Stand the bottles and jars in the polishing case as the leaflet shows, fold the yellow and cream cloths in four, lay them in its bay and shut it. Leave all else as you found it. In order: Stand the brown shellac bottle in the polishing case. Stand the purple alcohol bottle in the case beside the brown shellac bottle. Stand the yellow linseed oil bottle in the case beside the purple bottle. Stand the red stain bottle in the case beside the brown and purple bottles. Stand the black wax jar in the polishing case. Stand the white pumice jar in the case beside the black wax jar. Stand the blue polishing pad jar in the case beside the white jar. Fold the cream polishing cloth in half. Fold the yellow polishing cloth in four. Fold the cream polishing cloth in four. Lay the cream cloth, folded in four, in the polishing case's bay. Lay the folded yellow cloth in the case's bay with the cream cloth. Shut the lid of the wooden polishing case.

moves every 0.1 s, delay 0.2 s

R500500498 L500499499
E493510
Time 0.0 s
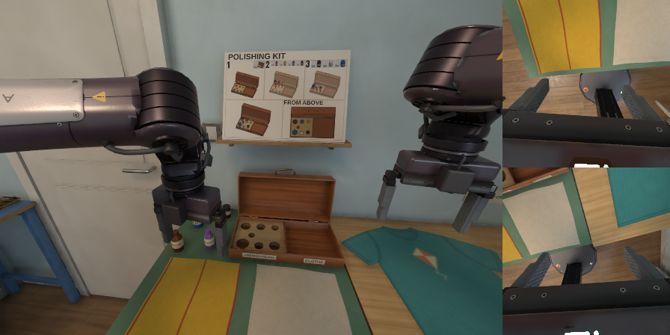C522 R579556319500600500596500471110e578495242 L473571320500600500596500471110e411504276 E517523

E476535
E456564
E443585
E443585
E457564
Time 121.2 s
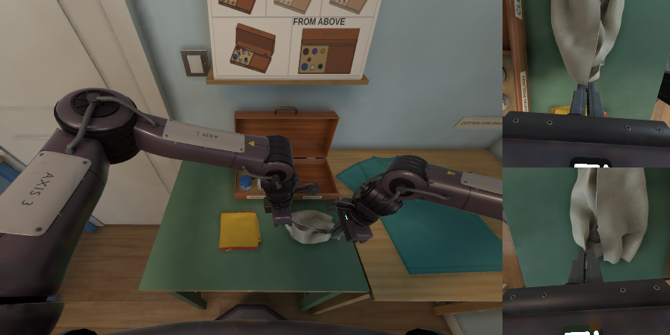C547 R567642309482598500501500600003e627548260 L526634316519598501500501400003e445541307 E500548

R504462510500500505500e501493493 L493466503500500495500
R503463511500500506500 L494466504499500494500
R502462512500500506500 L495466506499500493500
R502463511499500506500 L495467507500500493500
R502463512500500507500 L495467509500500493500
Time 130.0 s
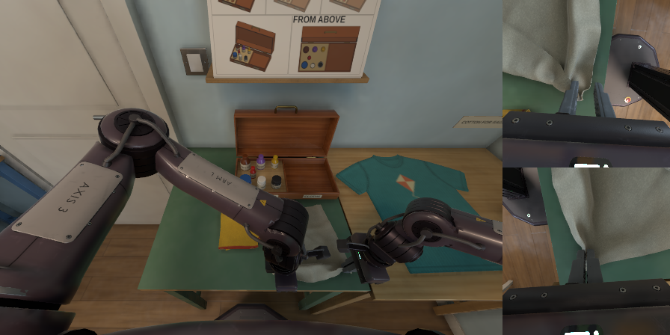C547 R571652286486599500501500600003e632552243 L526650281514599500499500400023e453549308 E500548

L499507499500500500492
L499502500
L499502501500500500477
L499503502
L499503503
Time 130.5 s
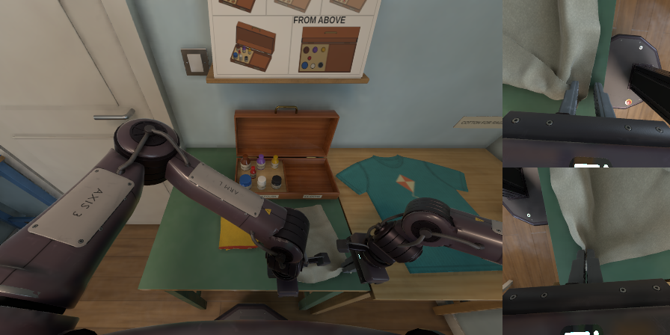C547 R571652287486599500501500600003e632552244 L527655280514599500499500400022e457554308 E500548

L499502502
L498502502
hold
hold
hold
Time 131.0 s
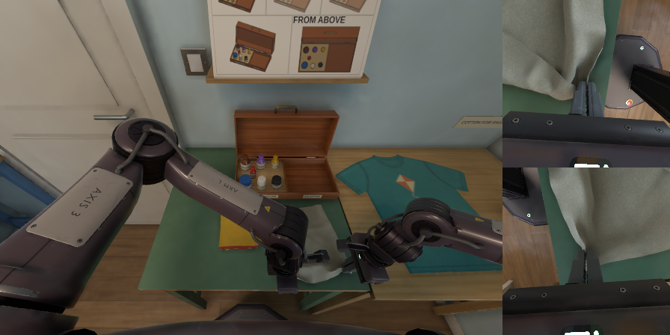C547 R571652287486599500501500600003e632552244 L527654282514599500499500400002e456553308 E500548

R500489503500500501500 L499491505500499499500
R500478508 L499479510e492485502
R499470512500500502500e500494501 L498468514500500498500e486477502
R498466515500500504500 L499462517500501496500e481476501
R499464518500500505500 L499460520500500495500
R500464521500500505500 L499460522500500495500
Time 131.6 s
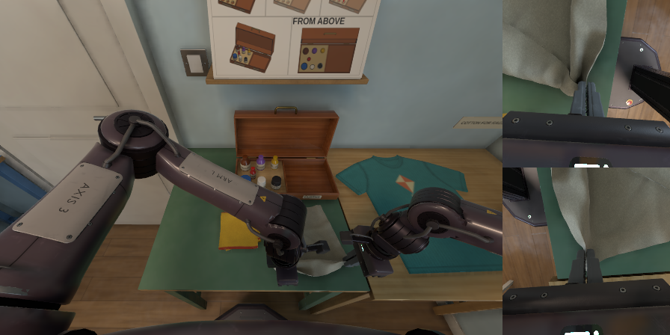C547 R571645290484599500501500600003e632551242 L526647286516599500500500400002e452548308 E500548

R500465522500500505500 L499462524500500495500
R499466522500500506500 L499463524500500495500
R499466523500500506500 L499463525500500494500
R499466523500500506500 L499463525500500494500e480483494
R499467523500500506500 L499464526500500494500
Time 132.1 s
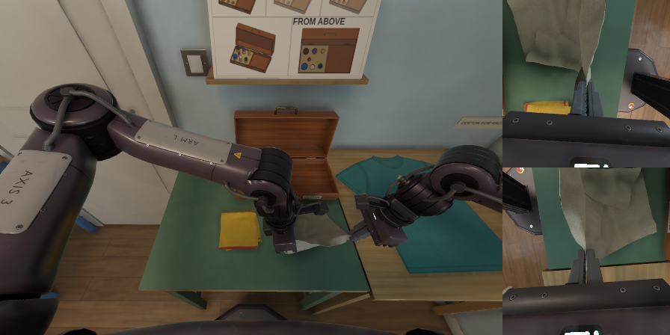C547 R572626301474597500501500600003e632549242 L526626299525597500500500400002e439538307 E500548

R500467524500500506500 L499464526500500494500
R499467524500500506500 L499464526500500494500
R499467524500500506500 L499464526500500493500
R499466523501500506500 L499464526500500493500
R499466523501500505500e493481517 L499464526500500494500
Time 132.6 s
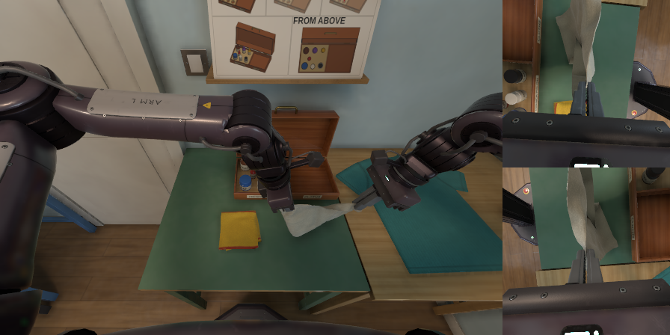C547 R572607315463593500501500600003e631545249 L526606313536593500500500400002e428530304 E500548

R500467522500500505500e491476518 L499463525500500494500
R500468522500500506500e490478518 L499465523500499494500
R499475517500500505500e492483513 L499472519500500495500
R499482511500500503500e493486510 L499479514501500496500
R499490505 L499489506
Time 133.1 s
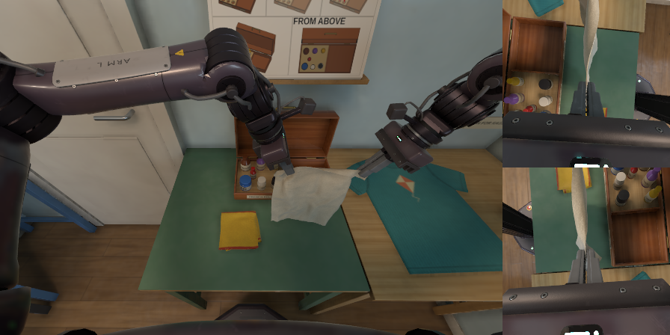C547 R572589328453588500501500600003e627536257 L526586328547588500500500400002e423526301 E500548

hold
L499499498
hold
hold
hold
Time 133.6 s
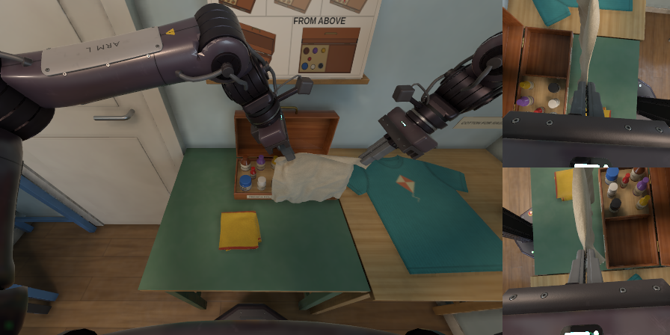C547 R572584332450587500500500600003e625532260 L526580332550587500500500400002e423524300 E500548

hold
hold
hold
hold
hold
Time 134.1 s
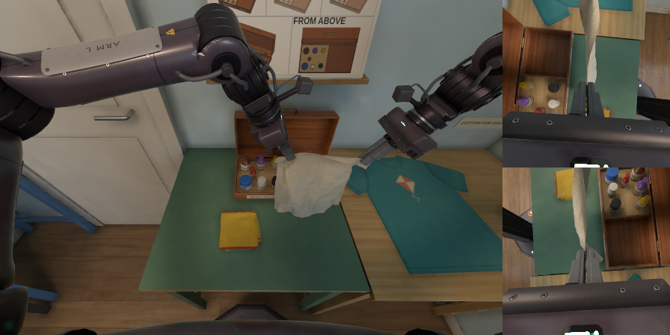C547 R572585332450587500500500600003e625532260 L526581332550587500500500400002e423524300 E500548

hold
hold
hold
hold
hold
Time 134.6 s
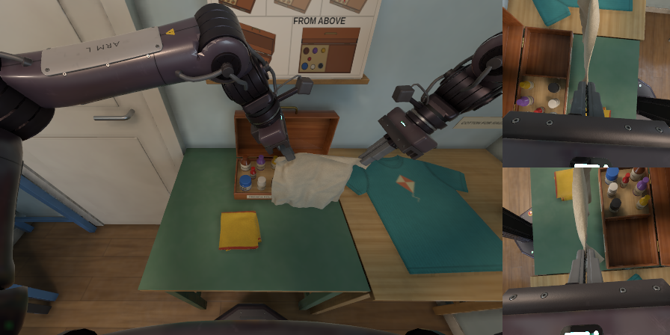C547 R572585332450587500500500600003e625532260 L526581332550587500500500400002e423524300 E500548

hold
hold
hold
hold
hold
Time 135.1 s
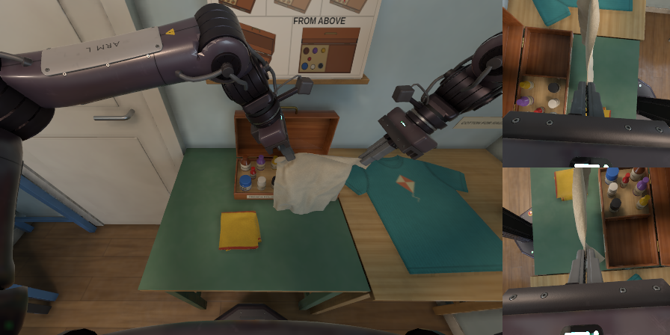C547 R572585332450587500501500600003e625532260 L526581332550587500500500400002e423524300 E500548

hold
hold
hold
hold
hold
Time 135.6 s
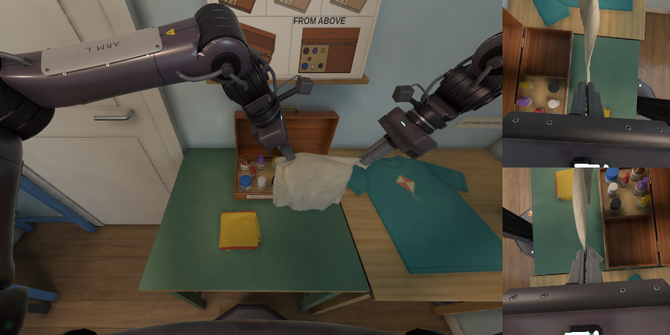C547 R572585332450587500500500600003e625532260 L526581332550587500500500400002e423524300 E500548

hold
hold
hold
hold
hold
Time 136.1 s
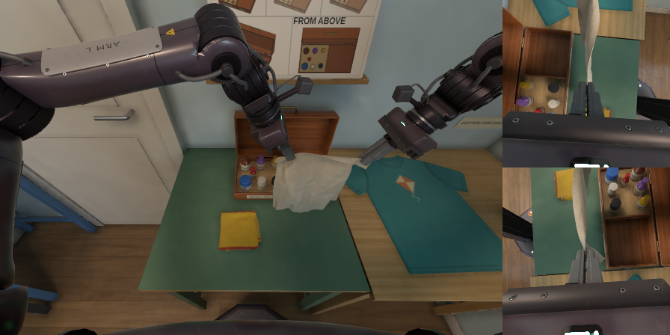C547 R572585332450587500500500600003e625532260 L526581332550587500500500400002e423524300 E500548

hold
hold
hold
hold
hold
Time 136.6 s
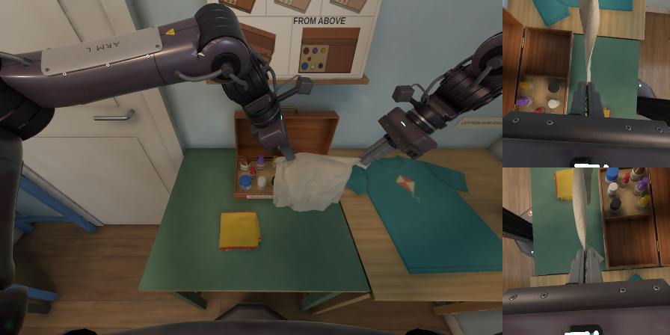C547 R572585332450587500500500600003e625532260 L526581332550587500500500400002e423524300 E500548

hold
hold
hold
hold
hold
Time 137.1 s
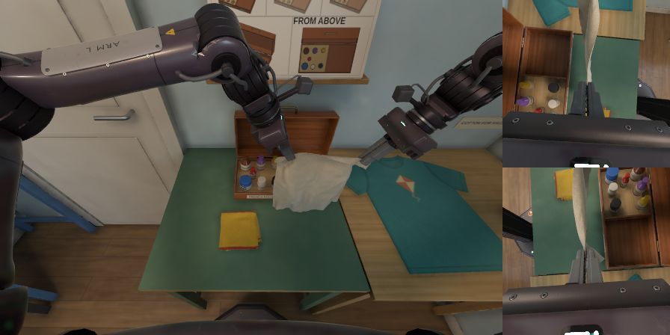C547 R572585332450587500500500600003e625532260 L526581332550587500500500400002e423524300 E500548

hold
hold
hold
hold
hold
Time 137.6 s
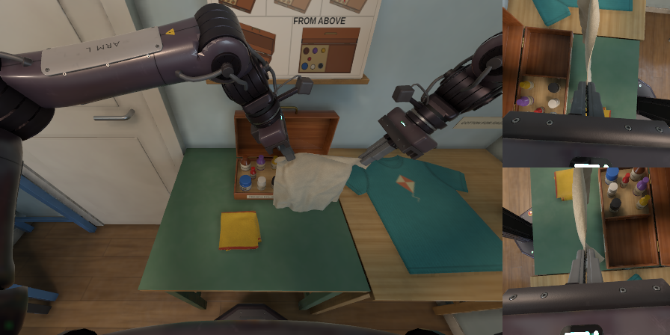C547 R572585332450587500500500600003e625532260 L526581332550587500500500400002e423524300 E500548

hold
R499504509 L499504510500500501500
R499509519501500499500e489489518 L499509521
R499516525500500497500e486484520 L499516526500500502500
R499520522500500496500e486488520 L498522523500500504500
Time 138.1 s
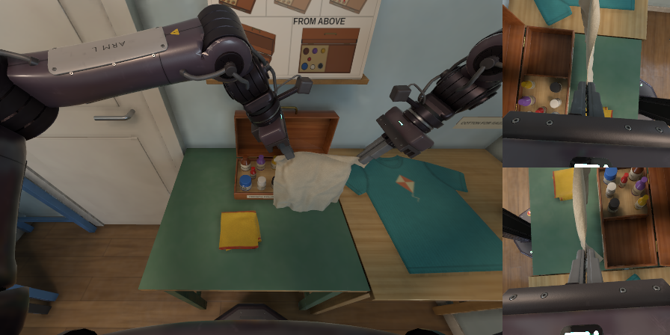C547 R572586335450587500500500600003e625532262 L526582335549587500500500400002e424524301 E500548

R499523505501500496500e495498508 L499525502500500505500
R499524487501500496500e505508496 L500524479500500504500
R499523475501500496500 L499524467501500504500
R499523471501500496500 L498524466501500505500
R499524471500501495500 L499526469500500505500e503505502
